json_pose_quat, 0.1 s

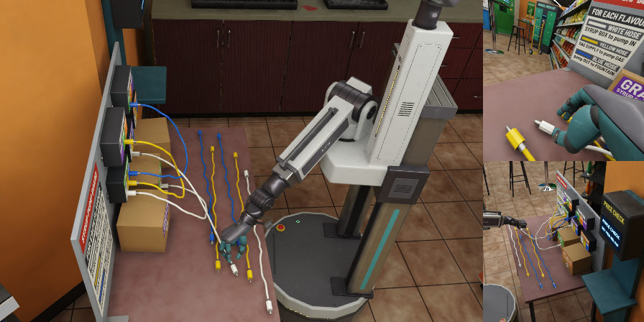R 448 439 801, -2 36 -93, 90 41 14, 23, tips 15 28 122, 24 66 123, 6 67 123, -9 31 78, -18 33 70. Base. Camera 466 1374 2095, -2 -75 -66, -100 -3 6
{"arm": {"position": [0.448, 0.439, 0.801], "rotation": [0.108, -0.522, -0.833, -0.150], "gripper": 0.023, "thumb": [0.015, 0.028, 0.122], "index": [0.024, 0.066, 0.123], "middle": [0.006, 0.067, 0.123], "ring": [-0.009, 0.031, 0.078], "little": [-0.018, 0.033, 0.070]}, "base": [0.000, 0.000, 0.000]}

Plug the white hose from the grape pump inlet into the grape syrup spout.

{"arm": {"position": [0.447, 0.441, 0.798], "ring": [-0.009, 0.031, 0.077], "little": [-0.018, 0.033, 0.071]}, "base": [0.000, 0.000, -0.001]}
